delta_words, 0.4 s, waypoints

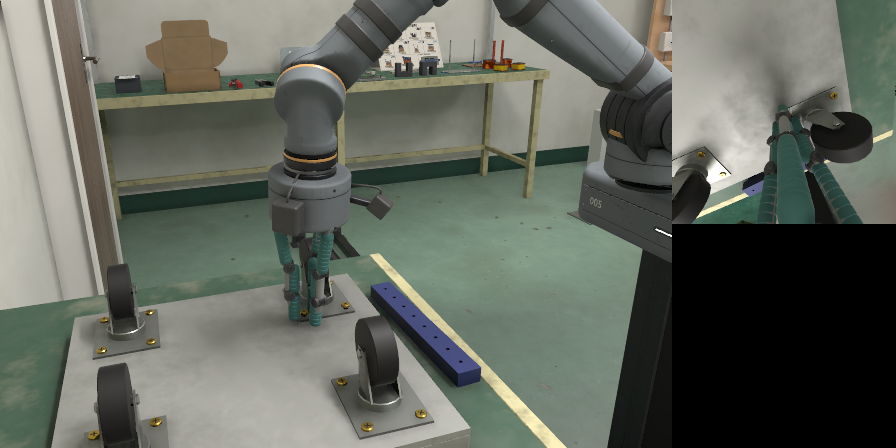R -47 389 698, -6 100 8, -61 -10 78, 19. Base. Camera 1215, -1 36 93, 100 2 0

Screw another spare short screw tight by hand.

R right 1 ccw 4 close 19 B500500500
